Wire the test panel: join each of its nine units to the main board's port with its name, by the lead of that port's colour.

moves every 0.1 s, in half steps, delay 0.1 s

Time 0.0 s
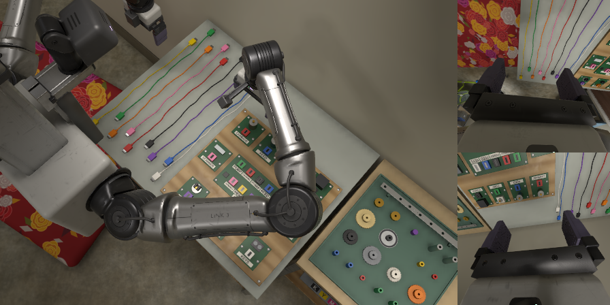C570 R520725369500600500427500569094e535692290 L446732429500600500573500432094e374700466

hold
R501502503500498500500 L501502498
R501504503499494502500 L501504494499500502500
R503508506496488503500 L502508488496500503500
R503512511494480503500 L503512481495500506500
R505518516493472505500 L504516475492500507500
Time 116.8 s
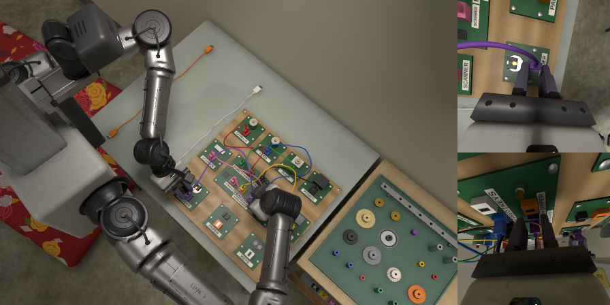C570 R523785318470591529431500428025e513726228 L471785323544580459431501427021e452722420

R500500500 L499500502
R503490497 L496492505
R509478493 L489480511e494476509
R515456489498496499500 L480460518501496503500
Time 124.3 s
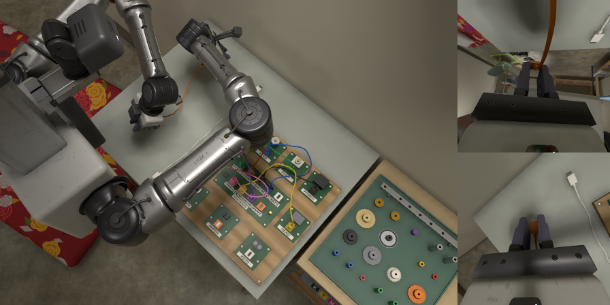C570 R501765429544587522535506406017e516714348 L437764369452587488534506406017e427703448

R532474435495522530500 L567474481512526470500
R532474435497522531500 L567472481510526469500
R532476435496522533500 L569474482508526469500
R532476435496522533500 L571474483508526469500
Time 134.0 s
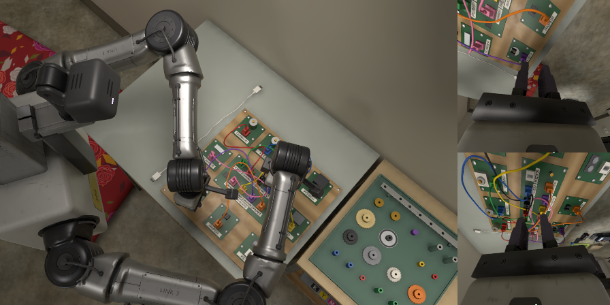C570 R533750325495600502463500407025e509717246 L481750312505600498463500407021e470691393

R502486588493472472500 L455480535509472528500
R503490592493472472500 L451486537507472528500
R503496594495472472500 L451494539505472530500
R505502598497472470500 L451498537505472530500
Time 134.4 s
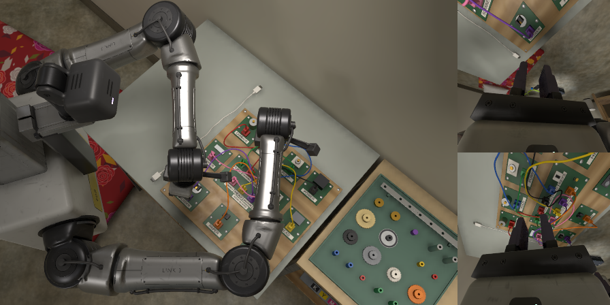C570 R534747346517599497485500401025e511711267 L470746320483598502484500401025e468690400

R507504600497472470500 L451502535503472530500
R505504600499472472500e490488582 L451506533501472530500e493514542
R505506600501472472500e486488578 L453512533501472530500
R505506600503472470500 L457514529499472530500
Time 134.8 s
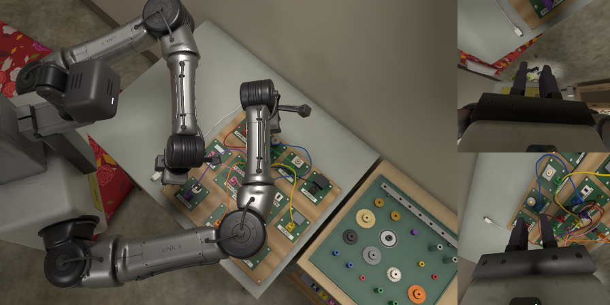C570 R535748367537593502505500400025e509709285 L460747327462593498505500400025e466693408

R505508598505474470500 L459518527497474528500
R503510596505472472500 L463522523495472528500
R501514596507472472500 L467528521495472530500
R496520590509472472500 L471534519493472530500
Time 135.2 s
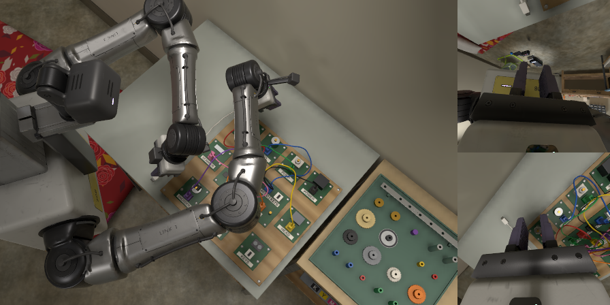C570 R536750384552585511522500402025e506710296 L453751332448584488522500402025e465699416

R492526586509472472500 L472540517491472528500
R490534580511472474500 L476548513489472526500
R486542574513472474500 L480554511489472526500e483564546
R486554566515472474500 L484560508487472526500
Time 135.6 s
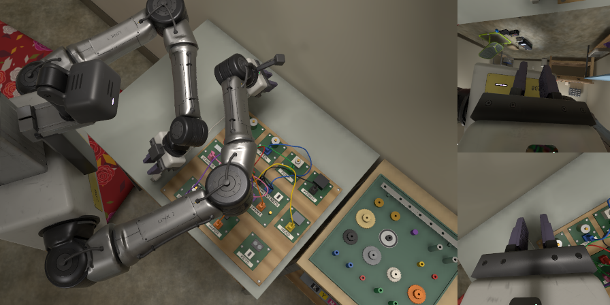C570 R534755402563572528541500409025e503714306 L448759335436571471541500409025e463711426

R484564558515472474500 L486566508487472526500
R481578547517472476500 L488570508485474524500
R481584537517472476500 L492570506485474522500
R485582522517476480500 L496562504485476518500
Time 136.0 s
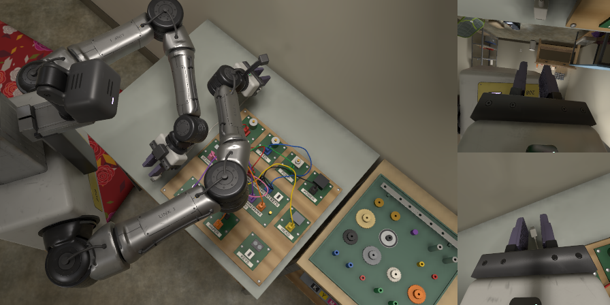C570 R530771414568554551560500420025e501727311 L445775337432553449560500420025e456732437

R488570512516480484500 L498550504486480516500
R494550504512486488500 L500532502490486510500
R498530502506490492500 L502520500494490506500
R502512500
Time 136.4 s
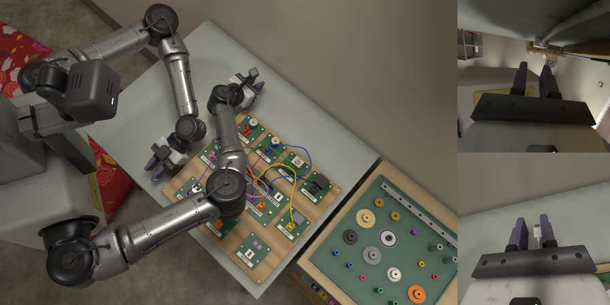C570 R528781416566543561568500427025e501736310 L445782337434543439568500426025e452741441

R502504500
hold
hold
R500510498502502500500e498502504 L502510504
R502522498 L506520506
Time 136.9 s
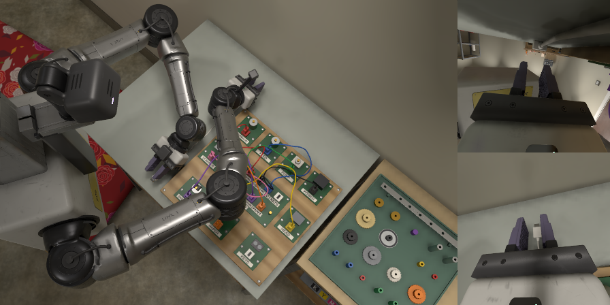C570 R528782416566543562569500427025e501737309 L445783337434543438569500427025e451743441

R502530498500502500500 L508528506498502502500
R502530498500502500500 L506528504
R500524498 L504526502e502508496
R500518500 L502520502e502502498
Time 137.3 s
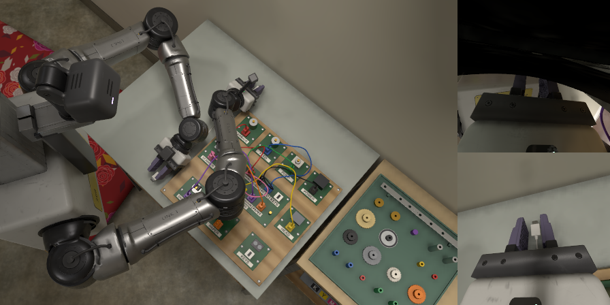C570 R529787415567542562568500426025e500740310 L446787338433541438568500427025e450746441

R500510502 Le500502500
hold
R500500500
R500500500500500500475 L500500500500500500475
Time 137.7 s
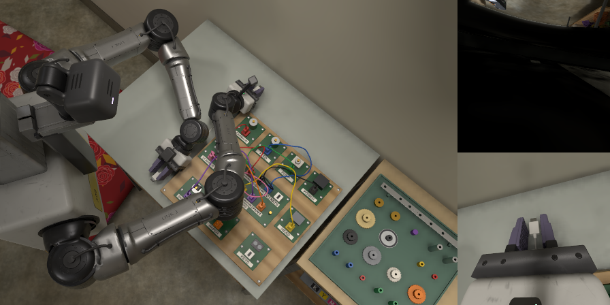C570 R529790415567542561568500426025e500742310 L447790339433542438568500427025e450747440

hold
hold
hold
hold
hold
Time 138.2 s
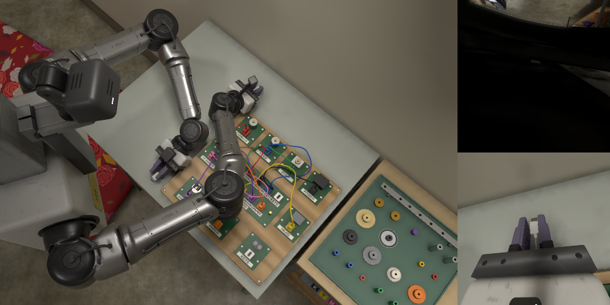C570 R529790415567542561568500426017e500742311 L447790339433542438568500427017e450747440

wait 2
R498492502498502502500 L498496500504502498500
R496482502496504506500 L496488502506504494500
R496462502492508512500 L496470506510510490500
R498446498488512516500 L498454508516514486500
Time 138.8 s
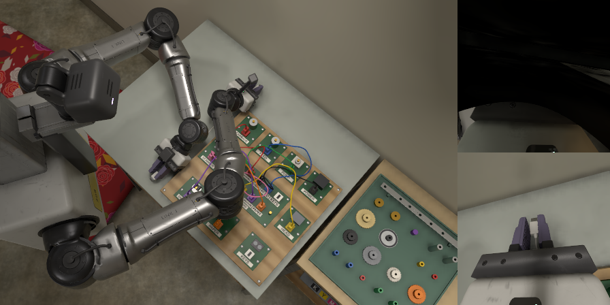C570 R528786416567546558565501424017e500738311 L446787339433547442566500425017e452742440

R504424490485516520500 L504432506519520479500
R511412476485520524500 L510418504519522475500
R517408462485524526500 L518410498519524475500
R519414453485524526500 L522412491519526475500e531392455
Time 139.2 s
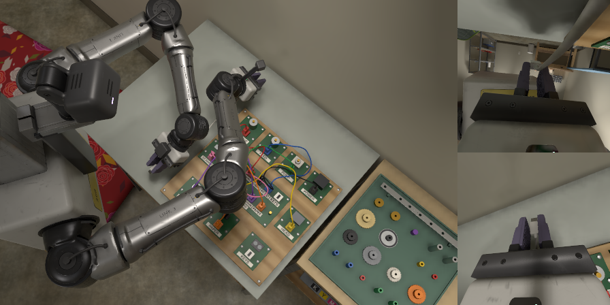C570 R530770411565562544554503416017e501724311 L448772340435564459554501416017e458724436

R521426445487524526500 L527418481517528474500
R522436441489524528500 L531426473517528474500
R522448437489524528500 L537434465515528474500
R520458433491524526500 L541444459513528474500
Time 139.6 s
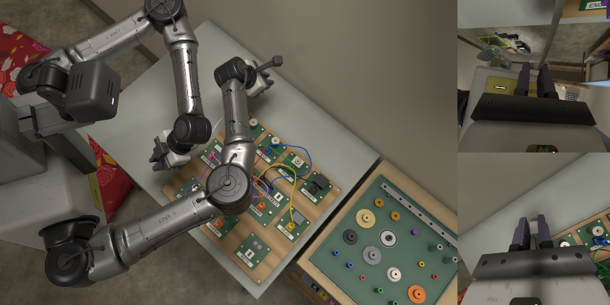C570 R534756400557577528539504408017e504715306 L454756335442579481537504407017e464705423

R518470431493526526500 L545454453511528472500
R516476430495526526500e513480462 L547462449509528472500
R514484428495526526500e513484458 L551470447509528472500
R512488426497524524500e515490454 L556476444507528472500
